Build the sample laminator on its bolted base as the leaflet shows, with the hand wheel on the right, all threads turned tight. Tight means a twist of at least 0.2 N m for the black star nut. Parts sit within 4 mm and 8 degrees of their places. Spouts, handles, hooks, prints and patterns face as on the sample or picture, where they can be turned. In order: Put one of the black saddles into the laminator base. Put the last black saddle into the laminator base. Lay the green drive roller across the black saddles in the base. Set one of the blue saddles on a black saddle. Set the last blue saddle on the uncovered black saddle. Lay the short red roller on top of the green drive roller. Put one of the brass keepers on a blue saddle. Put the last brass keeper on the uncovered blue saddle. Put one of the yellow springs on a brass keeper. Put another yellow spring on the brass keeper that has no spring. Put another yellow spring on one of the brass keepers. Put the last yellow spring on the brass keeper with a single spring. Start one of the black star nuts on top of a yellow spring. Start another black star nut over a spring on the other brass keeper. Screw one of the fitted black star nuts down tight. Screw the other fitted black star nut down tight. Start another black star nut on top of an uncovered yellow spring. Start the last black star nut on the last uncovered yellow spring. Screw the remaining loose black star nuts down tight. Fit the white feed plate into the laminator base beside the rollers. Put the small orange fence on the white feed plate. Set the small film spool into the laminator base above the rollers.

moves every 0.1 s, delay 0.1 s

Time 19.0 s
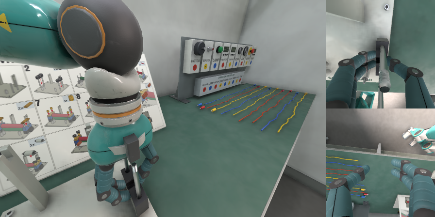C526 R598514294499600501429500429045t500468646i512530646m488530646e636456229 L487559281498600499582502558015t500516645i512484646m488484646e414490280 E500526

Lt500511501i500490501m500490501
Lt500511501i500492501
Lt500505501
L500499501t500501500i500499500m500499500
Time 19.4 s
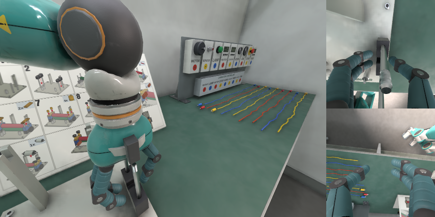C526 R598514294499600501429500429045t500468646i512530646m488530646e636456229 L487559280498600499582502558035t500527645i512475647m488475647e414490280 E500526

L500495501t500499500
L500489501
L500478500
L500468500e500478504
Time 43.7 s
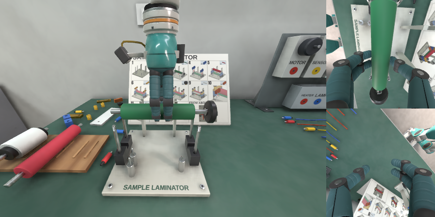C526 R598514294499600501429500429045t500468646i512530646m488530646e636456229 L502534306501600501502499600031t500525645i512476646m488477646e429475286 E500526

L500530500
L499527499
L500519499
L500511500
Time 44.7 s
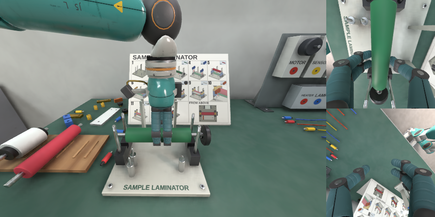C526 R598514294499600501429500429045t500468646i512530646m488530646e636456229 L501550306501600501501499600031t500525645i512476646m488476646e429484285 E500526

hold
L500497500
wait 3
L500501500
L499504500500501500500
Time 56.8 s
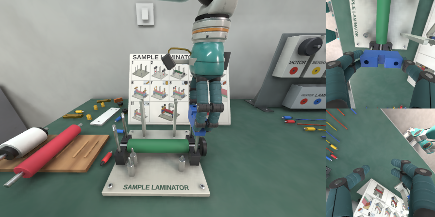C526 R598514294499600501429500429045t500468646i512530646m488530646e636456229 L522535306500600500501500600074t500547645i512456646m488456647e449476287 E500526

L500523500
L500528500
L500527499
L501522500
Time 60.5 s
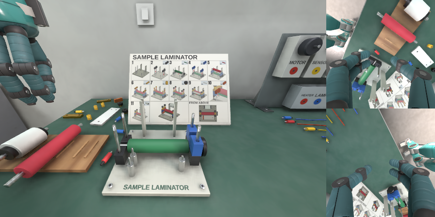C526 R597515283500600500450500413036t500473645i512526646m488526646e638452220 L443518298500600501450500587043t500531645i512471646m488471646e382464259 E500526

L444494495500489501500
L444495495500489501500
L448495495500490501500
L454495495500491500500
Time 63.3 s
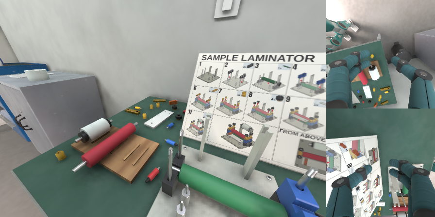C527 R597515283500600500450500413036t500473645i512526646m488526646e637452216 L405514295500600500429500571044t500531645i512469647m488470646e367456232 E500526

R500499499 L500500499 B513494538
B508496525
B504498512
hold
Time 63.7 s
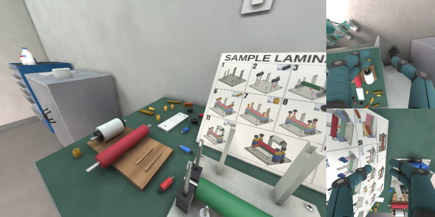C527 R597515283500600500450500413036t500473645i512526646m488526646e638452219 L405515295500600500429500571044t500531645i512469647m488470646e367456230 E500526

hold
hold
hold
hold
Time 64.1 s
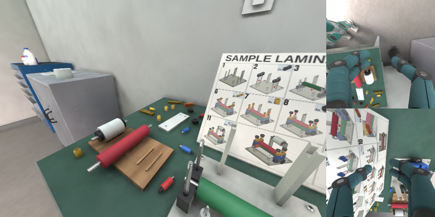C526 R597515283500600500450500413036t500473645i512526646m488526646e638452220 L405514295500600500429500571044t500531645i512469647m488470646e367456230 E500526

R500495500
R500488500
R501478504
R503471510
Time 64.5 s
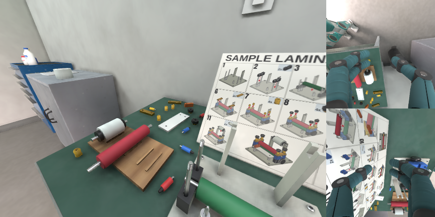C526 R598512283500600500450500413036t500473645i512526646m488526646e638452220 L405514295500600500429500571044t500531645i512469647m488470646e367456230 E500526

R506468521
R508468532
R510470541
R511474546
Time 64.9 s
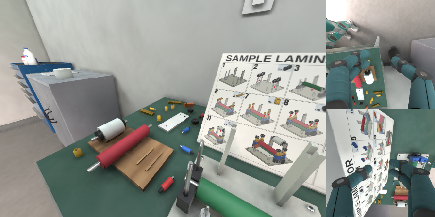C526 R600498294499600500450500413036t500473645i512526647m488526647e636453228 L405514295500600500429500571044t500531645i512469647m488470646e367456230 E500526

R512482547
R512490548e481503539
R513501550
R513511551
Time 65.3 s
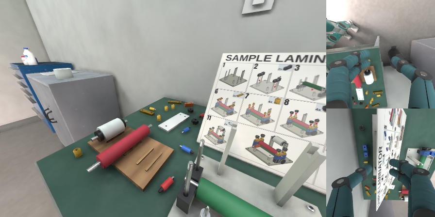C526 R606491315499600499450499413036t500473645i512526647m488526647e629456246 L405514295500600500429500571044t500531645i512469647m488470646e367456230 E500526

R513519547
R511524541
R508531530
R505538519
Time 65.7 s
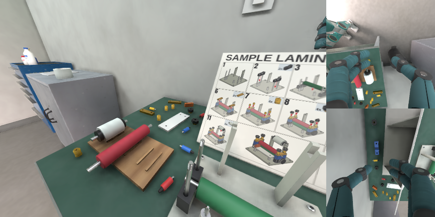C526 R611499333499600499450499413036t500473646i512526647m488526647e619459261 L405514295500600500429500571044t500531645i512469647m488470646e367456230 E500526

R503543509
R502545503
R501546500e506517496
R500546500
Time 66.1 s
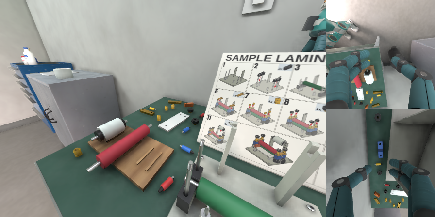C526 R612518337500600500450500413036t500473646i512526647m488526647e617468264 L405514295500600500429500571044t500531645i512469647m488470646e367456230 E500526

R500545500
R499546500
R500542500
R500536500
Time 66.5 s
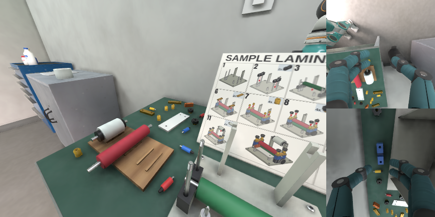C526 R612538337500600500450500413036t500473646i512526647m488526647e619476263 L405515295500600500429500571044t500531645i512469647m488470646e367456230 E500526

R500525500
R500515500
R500507500
hold
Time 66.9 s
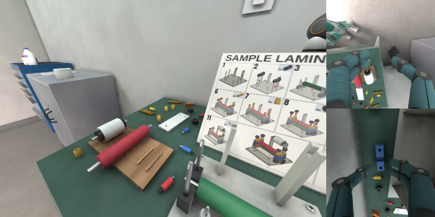C526 R612548337500600500450500413036t500473646i512526647m488526647e618482263 L405514295500600500429500571044t500531645i512469647m488470646e367456230 E500526

hold
hold
Re499493501
Re499486502
R500499501e499483503
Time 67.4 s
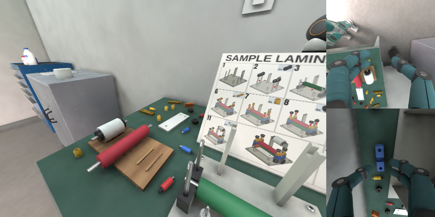C526 R612548337500600500450500413036t500473645i512526647m488526647e618481263 L405515295500600500429500571044t500531645i512469647m488470646e367456230 E500526

Re498484504
Re498483503
R500498500e497483503
Re496484504
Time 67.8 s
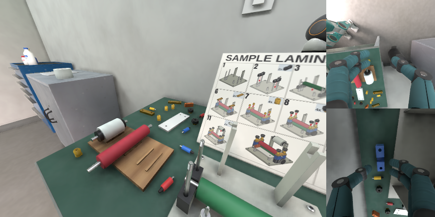C526 R612548337500600500450500413036t500473645i512526647m488526647e617474264 L405514295500600500429500571044t500531645i512469647m488470646e367456230 E500526

Re495484504
Re494485504
Re493485505
Re492486505
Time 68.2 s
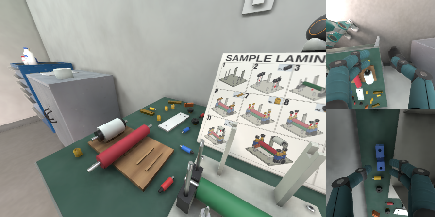C526 R612548337500600500450500413036t500473645i512526647m488526647e615467266 L405514295500600500429500571044t500531645i512469647m488470646e367456230 E500526

Re492487505
Re491486505
Re490487506
Re490488506
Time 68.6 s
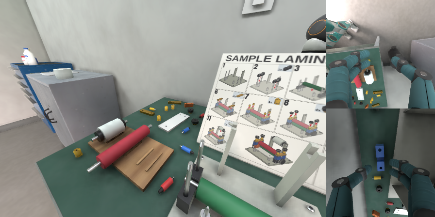C526 R612548337500600500450500413036t500473645i512526647m488526647e611461268 L405515295500600500429500571044t500531645i512469647m488470646e367456230 E500526

R500500500e489489506
Re488489506
Re488490506
hold
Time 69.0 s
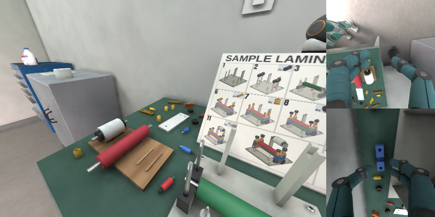C526 R612548337500600500450500413036t500473645i512526647m488526647e607456270 L405515295500600501429500571044t500531645i512469647m488470646e367456230 E500526

hold
hold
R500509500
R500518500499499500500
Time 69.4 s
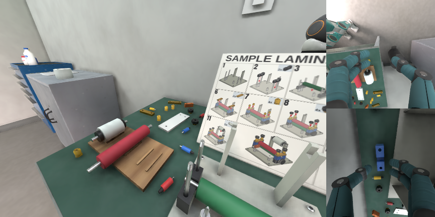C526 R612548337500600500450500413036t500473645i512526647m488526647e605454271 L405515295500600500429500571044t500531645i512469647m488470646e367457230 E500526

R500526501e503522503
R500527501t500504500i500496500m500496500e505526502
R501522500500500499500t500505500i500495500m500495500e504520500
R500511501t500505500e502511499
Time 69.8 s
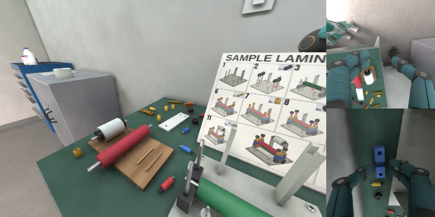C526 R612558337500600499451499413035t500474646i512526647m488526647e606463273 L405515295500600500429500571044t500531645i512469647m488470646e367456230 E500526

R499507499t500505500i500495500m500495500e502507500
R500502500t500505500i500495500m500495500e503504499
R501502500t500505500i500495500m500495500e503504499
Rt500505500i500495500m500495500e502503499
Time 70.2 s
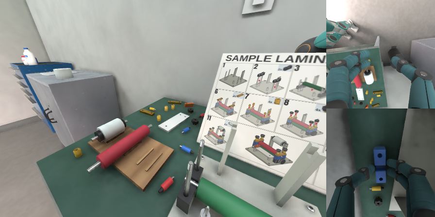C526 R612561337501600499451500413022t500480645i512520647m488520647e607467272 L405515295500600500429500571044t500531645i512469647m488470646e367456230 E500526

R500501500t500505500i500499500m500499500
Rt500507497i500495498m500495498
Rt500514494i500489496m500490496
Rt500521489i500482493m500483493
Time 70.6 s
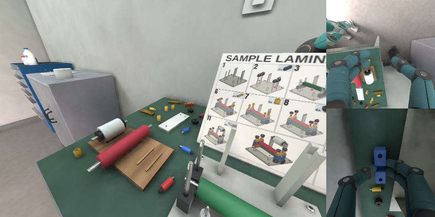C526 R612561337501600499451500413017t500483646i512518647m488517647e607467272 L405514295500600500429500571044t500531645i512469647m488470646e367456230 E500526

R500499500
R500495500t500515494i500487496m500488496
R500489500m500489496
R499478500e507491494
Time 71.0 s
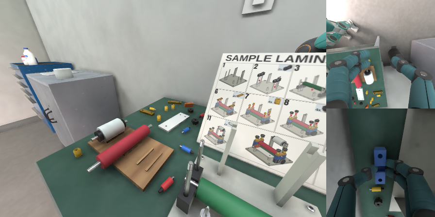C526 R612561337501600499451500413014t500485644i512516646m488515646e607467272 L405515295500600500429500571044t500531645i512469647m488470646e367456230 E500526

R500469500
R501460500t500517492i500486494m500487495
R500456500t500519491i500484494m500485495
R500453500t500521489i500482492m500484493e502475492
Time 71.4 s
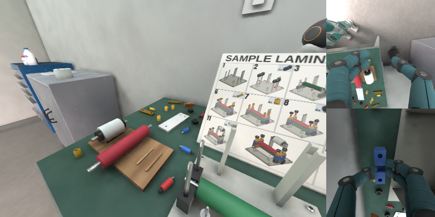C526 R612549337501600499451500413014t500485645i512516647m488515646e610461269 L405515295500600500429500571044t500531645i512469647m488470646e367456230 E500526

R500453499e501476493
R500453499i500483493e500478493
R500454499e499481494
R500453500e497481495
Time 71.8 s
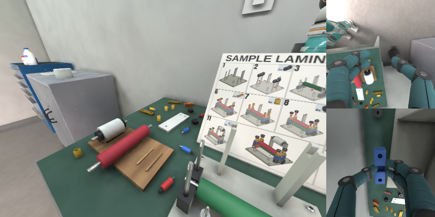C526 R612528337501600499451500413013t500485644i512516646m488515646e611451265 L405515295500600500429500571044t500531645i512469647m488470646e367456230 E500526

R500454500e496483496
R500454500e495484497
R500453500e493484498
R499454499e492485499
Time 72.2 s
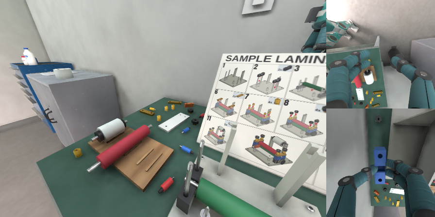C526 R612508337500600499451500413013t500485644i512516646m488515646e610443263 L405515295500600500429500571044t500531645i512469647m488470646e367456230 E500526

R497456499500499500500e491486499
R491464495500496500500e494485496
R482471489500492500500
R471482482500488500500
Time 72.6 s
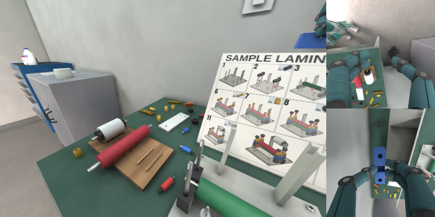C526 R610489336500600500453500412013t500485644i512516646m488515646e607436262 L405514295500600500429500571044t500531645i512469647m488470646e367456230 E500526

R462491477500485500500
R457497474500482500500
R454499473500481500500e506489485
R453500473500481500500e501488489
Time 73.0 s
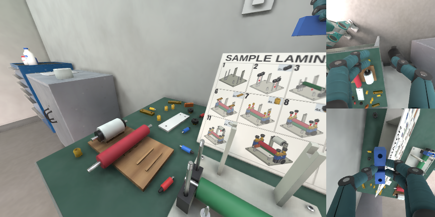C526 R594484327501600500474500404013t500485644i512516646m488515646e611431254 L405514295500600500429500571044t500531645i512469647m488470646e367456230 E500526

R453501472499481500500
R455504473499481500500
R456509474500481500500
R458516475500481501500e496496501
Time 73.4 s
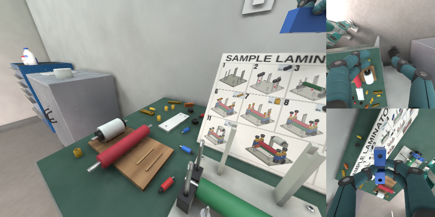C526 R574485315501600500502500400013t500485644i512516646m488515646e611427251 L405515295500600500429500571044t500531645i512469647m488470646e367456230 E500526

R459522476500480501500
R460527476499480500500
R461528477500481500500
R462531478500481501500e487501513
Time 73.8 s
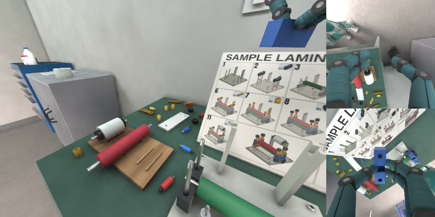C526 R556493305501600501532500405013t500485644i512516646m488515646e608426253 L405514295500600500429500571044t500531645i512469647m488470646e367456230 E500526

R462530477500481501500
R461529477500481501500
R461531477499481500500
R461530477499481500500e472504522
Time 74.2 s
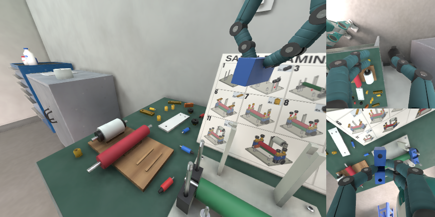C526 R539507295501600501557501418013t500485644i512516646m488515646e601427260 L405515295500600500429500571044t500531645i512469647m488470646e367457230 E500526

R462529478500481501500e469505521
R466526480500483501500e470506519
R471522482500486501500
R480516487500490500500
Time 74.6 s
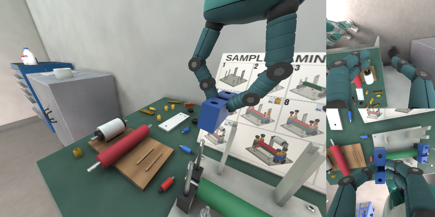C526 R523520285500600501578500437013t500485644i512516646m488515646e588429269 L405514295500600500429500571044t500531645i512469647m488470646e367456230 E500526

R488509493500494500500
R495504497
R499501499500499501500
hold
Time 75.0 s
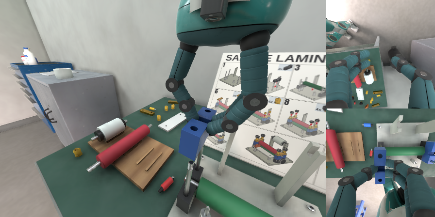C526 R516525282500600501584500446013t500485644i512516646m488515646e582431273 L405514295500600500429500571044t500531645i512469647m488470646e367456230 E500526

hold
R501504501499500499500
R501509501498499498500
R501512501499498498500
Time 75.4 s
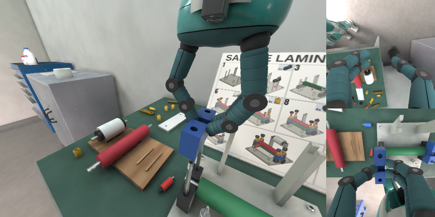C526 R516525282500600500584500446013t500485644i512516646m488515646e582432273 L405514295500600500429500571044t500531645i512469647m488470646e367456230 E500526

R501513501499499498500
R501513500
R501513499e495504503
R500510500
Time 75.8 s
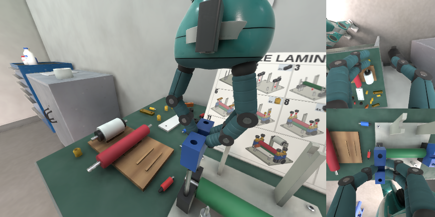C526 R517531282503600498585497447013t500485644i512516646m488515646e580435276 L405514295500600500429500571044t500531645i512469647m488470646e367456230 E500526

R499507500
hold
hold
hold
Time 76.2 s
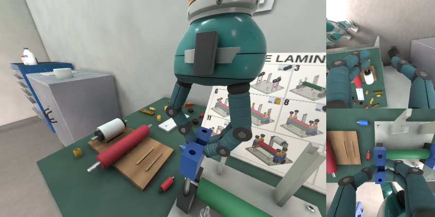C526 R517534282503600498585497447013t500485644i512516646m488515646e578437277 L405515295500600500429500571044t500531645i512469647m488470646e367456230 E500526

R500506500
R500514500
R500523500
R500529501
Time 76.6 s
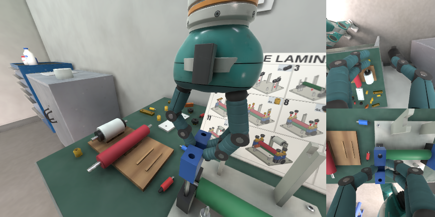C526 R517537282503600498585497447013t500485644i512516646m488515646e578438278 L405514295500600500429500571044t500531645i512469647m488470646e367456230 E500526

R500528500e491515508
R499521500
R499512500
R500506500t500520490
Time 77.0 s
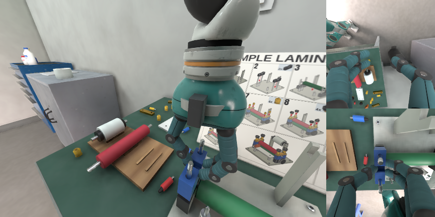C526 R517548282503600498585497447013t500486644i512516646m488515646e575445281 L405514295500600500429500571044t500531645i512469647m488470646e367456230 E500526

R500503500t500513494i500489496m500490496
R500502500t500500499i500500499m500501499
Rt500490501i500507500m500509501
Rt500489501i500508500m500510501
